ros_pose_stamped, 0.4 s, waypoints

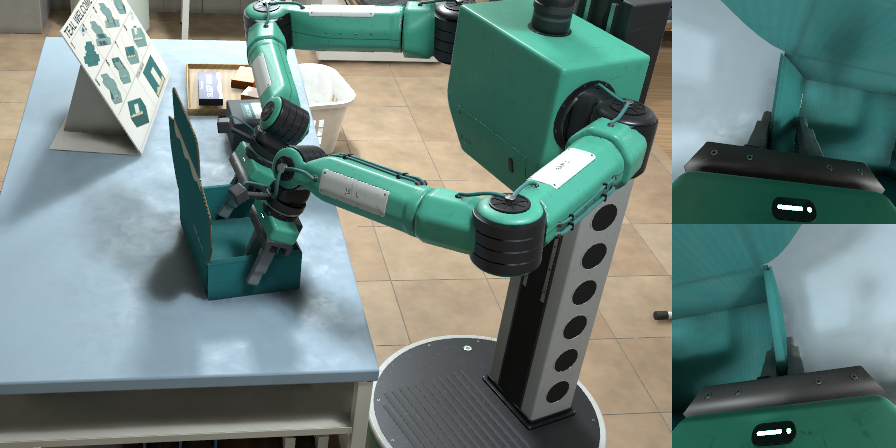R 624 -146 25, 53 -8 -85, -15 -99 0, 9. L 664 77 42, 36 -8 -93, -16 -99 3, 38. Camera 1211 1299 993, -42 -73 -54, -89 45 8
right_pose: {position: {x: 0.6242, y: -0.1461, z: 0.0251}, orientation: {x: 0.958, y: -0.073, z: 0.277, w: 0.021}}
right_gripper: {position: 0.0094}
left_pose: {position: {x: 0.6641, y: 0.0768, z: 0.0424}, orientation: {x: 0.979, y: -0.078, z: 0.184, w: 0.028}}
left_gripper: {position: 0.0375}

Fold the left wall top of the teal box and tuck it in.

right_pose: {position: {x: 0.6293, y: -0.1473, z: 0.0092}, orientation: {x: 0.955, y: -0.071, z: 0.286, w: 0.019}}
right_gripper: {position: 0.0080}
left_pose: {position: {x: 0.6662, y: 0.0883, z: 0.0332}, orientation: {x: 0.957, y: -0.072, z: 0.280, w: 0.024}}
left_gripper: {position: 0.0181}
